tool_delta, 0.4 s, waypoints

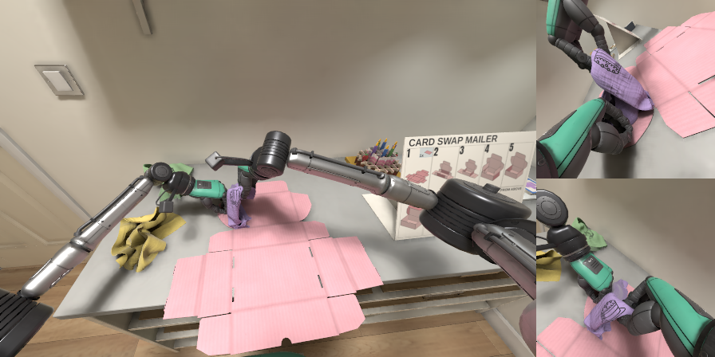R -64 367 359, -17 99 -5, -30 -1 96, 0, tips 15 38 124, 21 51 126, 4 49 126, -12 47 121, -28 85 110. L -145 474 380, 16 99 4, -94 16 -29, 0, tips 15 -46 122, 21 -55 125, 5 -57 125, -13 -50 122, -27 -53 109. Base. Head -6 33. Camera 490, 1 66 75, 100 -1 0

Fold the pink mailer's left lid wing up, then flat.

R515507491500500500500t505541476i497475487m502486492r500501500l500501500 L501505525499501500502t500506502i500501500m500500500r500500500l500500500 B500500500 E501500
